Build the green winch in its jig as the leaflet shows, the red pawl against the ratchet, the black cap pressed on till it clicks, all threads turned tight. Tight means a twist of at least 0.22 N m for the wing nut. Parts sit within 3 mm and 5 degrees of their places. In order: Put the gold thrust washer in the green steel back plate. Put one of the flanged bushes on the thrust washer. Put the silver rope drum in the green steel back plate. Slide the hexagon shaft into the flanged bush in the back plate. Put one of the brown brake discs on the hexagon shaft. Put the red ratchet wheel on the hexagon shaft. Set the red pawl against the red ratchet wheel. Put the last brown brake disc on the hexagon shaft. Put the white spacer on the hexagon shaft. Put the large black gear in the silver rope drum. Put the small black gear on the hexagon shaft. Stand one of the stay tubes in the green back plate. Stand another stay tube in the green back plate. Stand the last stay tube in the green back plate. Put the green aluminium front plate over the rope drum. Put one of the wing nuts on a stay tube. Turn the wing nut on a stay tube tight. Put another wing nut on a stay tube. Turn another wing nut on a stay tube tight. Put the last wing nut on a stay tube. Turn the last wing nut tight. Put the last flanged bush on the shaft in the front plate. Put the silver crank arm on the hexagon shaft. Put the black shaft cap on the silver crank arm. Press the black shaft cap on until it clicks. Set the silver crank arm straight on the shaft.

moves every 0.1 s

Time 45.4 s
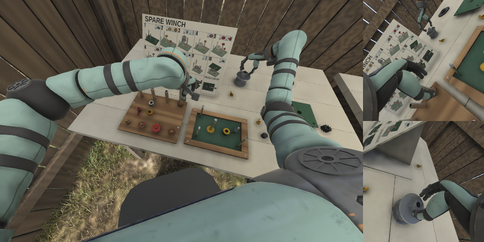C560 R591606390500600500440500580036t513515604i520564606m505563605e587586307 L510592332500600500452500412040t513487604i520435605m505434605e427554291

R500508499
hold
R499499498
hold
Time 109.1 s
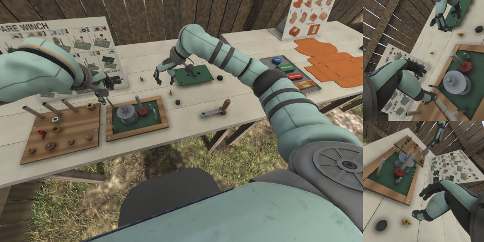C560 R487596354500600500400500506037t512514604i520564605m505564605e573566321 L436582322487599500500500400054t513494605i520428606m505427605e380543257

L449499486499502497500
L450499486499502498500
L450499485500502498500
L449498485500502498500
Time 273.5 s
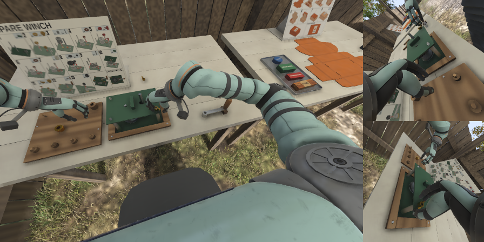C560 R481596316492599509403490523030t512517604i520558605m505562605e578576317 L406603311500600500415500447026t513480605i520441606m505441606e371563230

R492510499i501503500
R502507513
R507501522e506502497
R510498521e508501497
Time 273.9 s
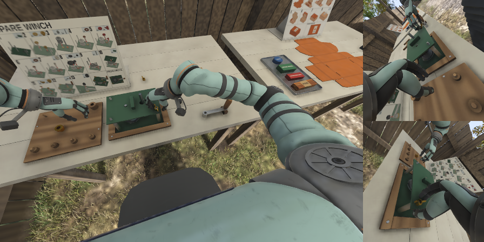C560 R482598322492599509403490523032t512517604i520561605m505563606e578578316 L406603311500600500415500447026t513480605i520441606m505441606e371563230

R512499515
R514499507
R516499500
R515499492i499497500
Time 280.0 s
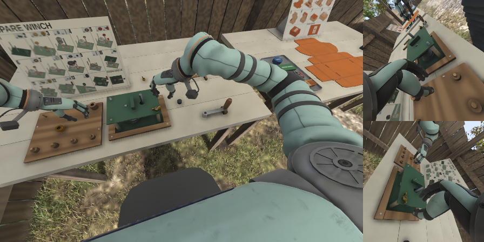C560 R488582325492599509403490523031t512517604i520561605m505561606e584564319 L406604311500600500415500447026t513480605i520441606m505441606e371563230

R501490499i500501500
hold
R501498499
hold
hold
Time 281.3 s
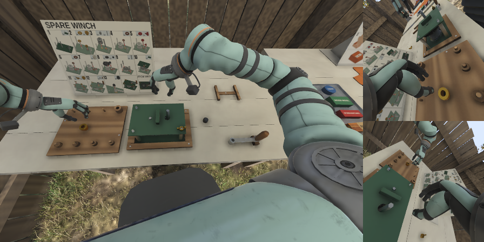C561 R488581324492599508403491523032t512517604i520562605m505561606e585562315 L406604311500600499415500447026t513480605i520441606m505441606e372563228

B512499517
hold
hold
hold
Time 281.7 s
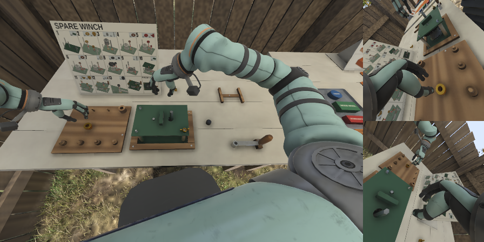C560 R488580324492599509403490523032t512517604i520562605m505561606e583562321 L406603311500600500415500447026t513480605i520441606m505441606e371563230

hold
hold
hold
hold
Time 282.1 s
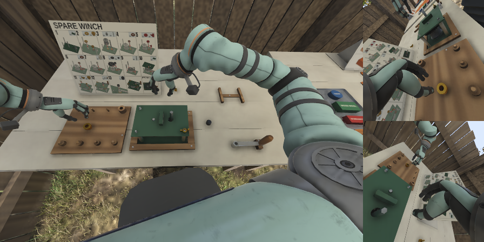C560 R488580324492599509403490523032t512517604i520562605m505561606e584562319 L406604311500600500415500447026t513480605i520441606m505441606e371563230

hold
hold
hold
hold
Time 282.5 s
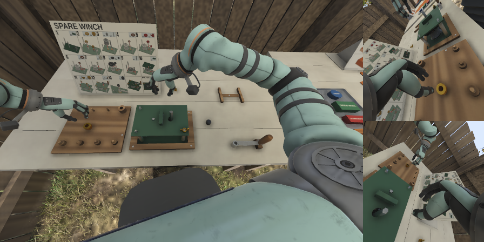C560 R488580325492599509403490523032t512517604i520562605m505561606e583562320 L406604312500600500415500447026t513480605i520441606m505441606e371563230

hold
hold
R502499502500499500500t501504500i500498500m500498500 L504498498500501500500
R503499506500498500500t502516496i499492498m500492497 L509498498500502500500
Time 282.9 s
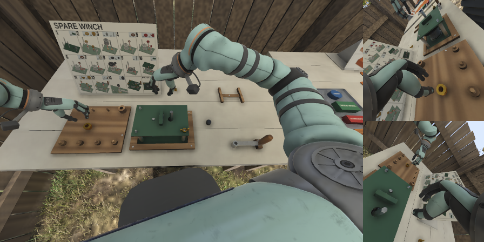C560 R488580325492599509403490522028t513519604i520560605m505560605e584563320 L407604311500600500414500448026t513480605i520441606m505441606e371563230

R505499518499495499500t501504499i500498499m500497499 L521498497500505500500
R507501530498492498500t500497500i500500501m500501500 L532499495500508500500
R509509540498490498500t499493502m500503501 L541499493500511500500
R511518545499488498500i500501501 L546498493500512500500
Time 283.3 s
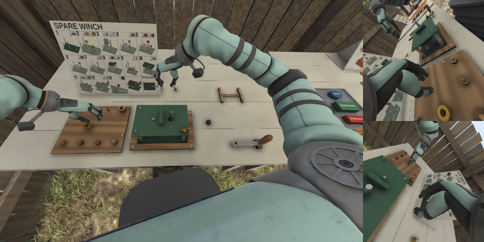C560 R491583340494600505401494509026t513521604i520559606m505559605e584564319 L422604309499600500408499460026t513480605i520441606m505441606e372565234

R511525545499487498500 L542498493500511500500
R510530543499488498500 L533498494500509499500
R509533541499489497500 L520499496500506499500
R509535539499489497500 L509499497
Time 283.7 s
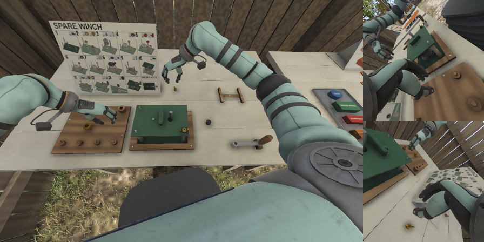C560 R495598359497600500400497491027t513520605i520559606m505559605e577569320 L433604307500600500404500471026t513480605i520441606m505441606e375567240

R507537535500490497500 L504499498
R506537529501492498500
R505532519501495498500
R503525509501497498500
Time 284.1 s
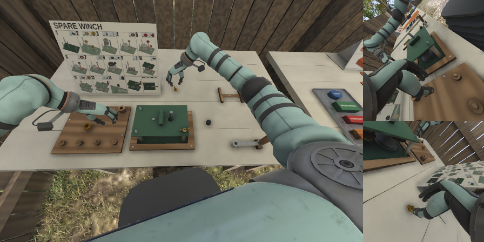C560 R498613370499600499402499480027t513520605i520559606m505559605e566573321 L434604307500600500404500471026t513480605i520441606m505441606e375568240

R501516503
R500507500
R501502499
hold
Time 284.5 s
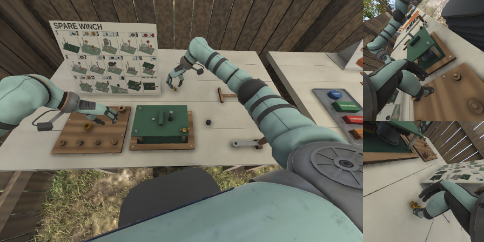C560 R498617371500600500402500480027t513520605i520559606m505559605e564574320 L434604307500600500404500471026t513480605i520441606m505441606e375568240

hold
hold
R500504499
R500510499
R500511499
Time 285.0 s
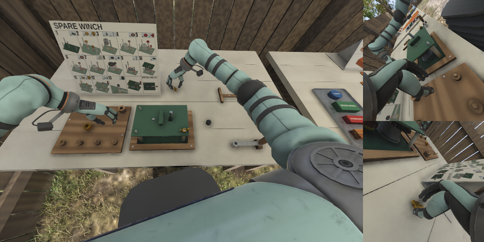C560 R497619371500600500402500480027t513520605i520559606m505559605e563575320 L434604307500600500404500471026t513480605i520441606m505441606e375568240

R500508499
R500503499
R501500499
hold
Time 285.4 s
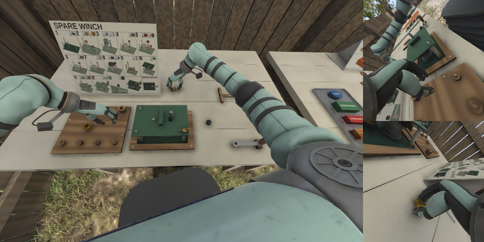C560 R497622371500600500402500480027t513520605i520559606m505559605e562576320 L434604307500600500404500471026t513480605i520441606m505441606e375568240

hold
Rt500504500i500496500m500498501
Rt500506500i500494500m500496501
Ri500494500m500495500
Rt500505500i500493500m500494500
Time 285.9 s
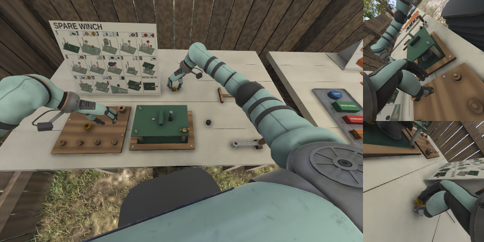C560 R497622371500600500402500480017t513525605i520553606m505555605e562576319 L434604307500600500404500471026t513480605i520441606m505441606e375568240

Rt500504500i500493500m500494500
Rt500504500i500493500m500495500
Rt500499500i500498499m500494500
Rm500494500
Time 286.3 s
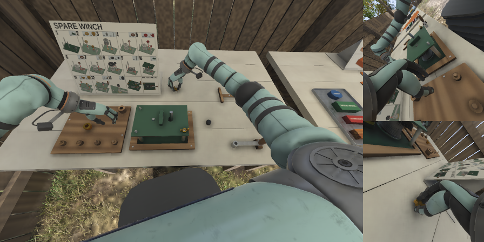C560 R497622371500600500402500480011t512525605i520549606m505549606e562576320 L434604307500600500404500471026t513480605i520441606m505441606e375568240

Rt500505499i499495499m500499499
Rt501511497i499493499m500499498
Rt501514496i499493498m500499498
Rt501512497m500497499
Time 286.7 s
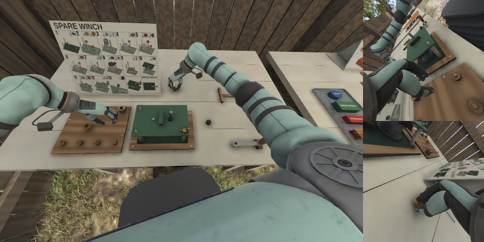C560 R497622371500600500402500480009t512527605i521548606m505549605e562576320 L434604307500600500404500471026t513480605i520441606m505441606e375568240

Rm500496498
hold
Rt502510497i498493498
hold
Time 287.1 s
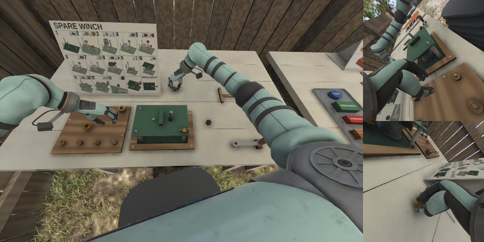C560 R497622371500600500402500480009t512527605i521548606m506549605e562576320 L434604307500600500404500471026t513480605i520441606m505441606e375568240

R500494498
R500488498
R499477496500502500500
R497466491500503500500
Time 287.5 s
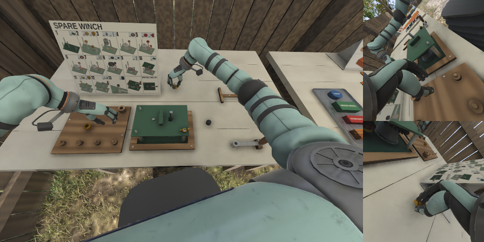C560 R497615370500600500402500482009t512527605i520548606m506549605e564575320 L434604307500600500404500471026t513480605i520441606m505441606e375568240

R494459482500507501500
R489458473500510501500t503512496i498492497
R486461466499513500500t503514496i498491497m499495498
R484464462499515500500
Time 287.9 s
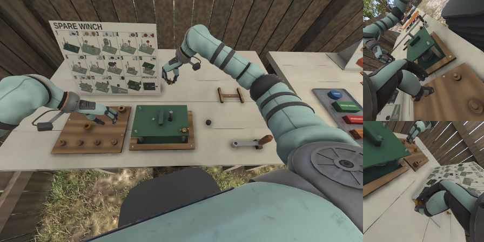C560 R491598358500600501400500498009t513527605i520548606m505548605e572570321 L434604307500600500404500471026t513480605i520441606m505441606e375568240

R483471459499516501500
R481479457499517501500e504493501
R480487455499517500500e498496502
R480494454499518500500e493497503
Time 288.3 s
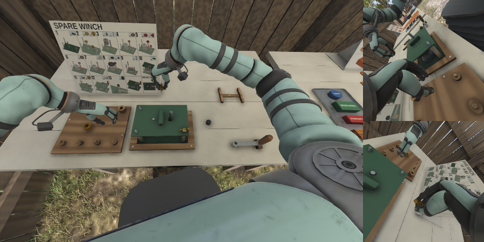C560 R483591339500600501403500524008t513528605i520548606m505548605e575566321 L434604307500600500404500471026t513480605i520441606m505441606e375568240

R480498454499518501500
R480498454499518501500
R480498454499518500500
R480499455500518500500
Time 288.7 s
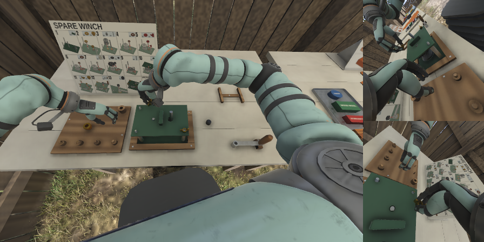C560 R474591319500600500413500550008t513528605i520548606m505548605e567563324 L434604307500600500404500471026t513480605i520441606m505441606e375568240

R480499455500518500500
R481498456499518501500
R484498461499516501500e456486500
R487498467499513500500e460486497
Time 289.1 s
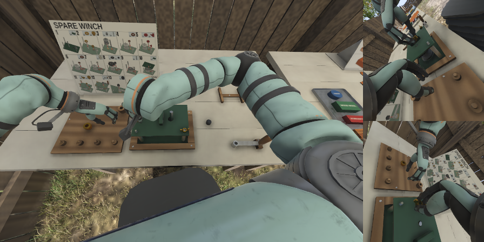C560 R466591302500600501428499569008t513528605i520548606m505548605e548556325 L434604307500600500404500471026t513480605i520441606m505441606e375567241

R491498477499509500500
R495499486499505500500
R499504494t501512497m500496499
R501508498500501501500
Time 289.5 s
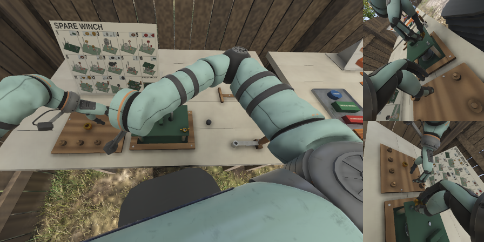C560 R464592297500600500433500574009t512527605i520548606m505548605e540553324 L434604307500600500404500471026t513480605i520441606m505441606e375568241

R501509499t501512496
R501507499t502512496
hold
Rt502510497i498492497m500497498
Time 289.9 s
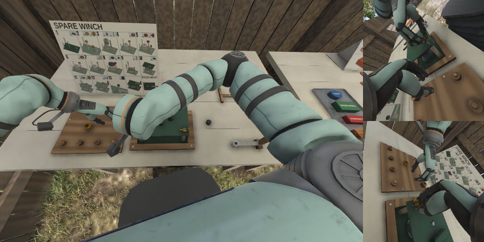C560 R463595297500600500433500574009t512527605i520548606m505549606e540555324 L434604307500600500404500471026t513480605i520441606m505441606e375568241

hold
R502499499
hold
hold
R501501499
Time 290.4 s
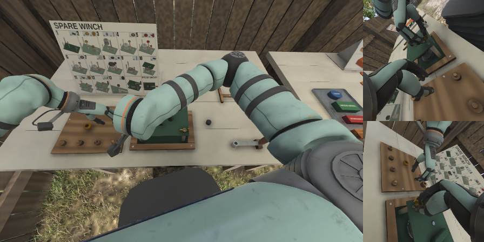C560 R464595297499600500433500574009t512527605i520548606m505549605e540556324 L434604307500600500404500471026t513480605i520441606m505441606e375568241

R501503499
R501503499
R501503500
R502503500
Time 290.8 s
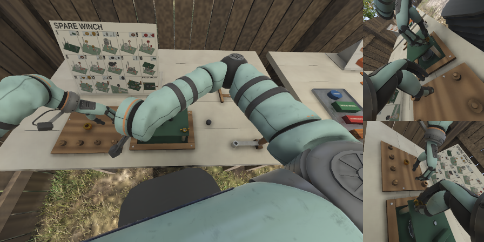C560 R464597297499600500433500574009t512527605i520548606m505549605e540557323 L434604307500600500404500471026t513480605i520441606m505441606e375568241

R502503499
R501502499
hold
hold
Rt503512496
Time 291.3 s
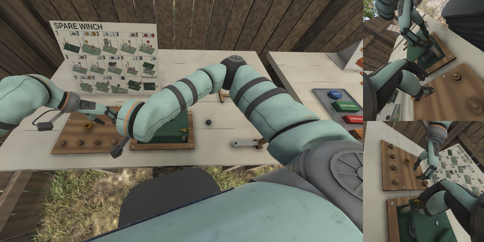C560 R464598297499600500433500574009t513527605i520547606m505548605e540558323 L434604307500600500404500471026t513480605i520441606m505441606e375568241

hold
Rt503514496i498492497
Rt502515496i498491497m500496499
hold
Rt501511497i499493498m500497499
Rt501504499i500498499m500499499
Rt500499500i500501500m500501500
Rt500499500i499501500m500502500
Rt500498500i499502500m500502500
Rt500498500i499503500m500503500
Rt501495499i500507499m500506500
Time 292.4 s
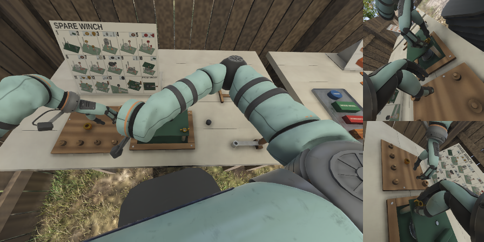C560 R464599297500600500433500574015t512523605i520551606m505551605e540558323 L434604307500600500404500471026t513480605i520441606m505441606e375568241

Rt501491499i500513499m500511500
Rt500494499i500510499
Rt500497500i500506500
hold
hold
